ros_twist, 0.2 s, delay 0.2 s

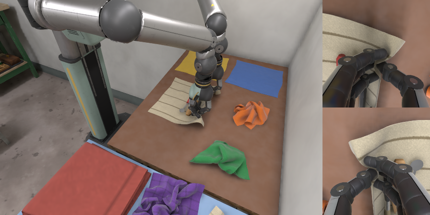R 598 -77 841, 2 -1 -100, -100 -1 -2, 0, tips 0 -7 145, 23 -9 141, 0 9 149, -23 -1 144. L 601 80 842, 3 1 -100, 100 0 3, 0, tips 0 9 145, 23 7 141, 0 -8 148, -23 1 144. Base. Camera 726 -655 1429, -34 63 -70, 89 45 -2

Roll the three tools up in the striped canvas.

right_twist: {linear: {x: -0.055, y: 0.000, z: 0.027}, angular: {x: 0.00, y: -0.15, z: 0.02}}
right_gripper: {position: 0.000}
right_thumb: {thumb_x: 0.000, thumb_y: 0.000, thumb_z: 0.000}
right_index: {index_x: 0.000, index_y: 0.000, index_z: 0.000}
right_middle: {middle_x: 0.000, middle_y: 0.000, middle_z: 0.000}
right_ring: {ring_x: 0.000, ring_y: 0.000, ring_z: 0.000}
left_twist: {linear: {x: -0.052, y: 0.000, z: 0.025}, angular: {x: 0.04, y: -0.19, z: -0.01}}
left_gripper: {position: 0.000}
left_thumb: {thumb_x: 0.000, thumb_y: 0.000, thumb_z: 0.000}
left_index: {index_x: 0.000, index_y: 0.000, index_z: 0.000}
left_middle: {middle_x: 0.000, middle_y: 0.000, middle_z: 0.000}
left_ring: {ring_x: 0.000, ring_y: 0.000, ring_z: 0.000}
cmd_vel: {linear: {x: 0.000, y: 0.000}, angular: {z: 0.00}}
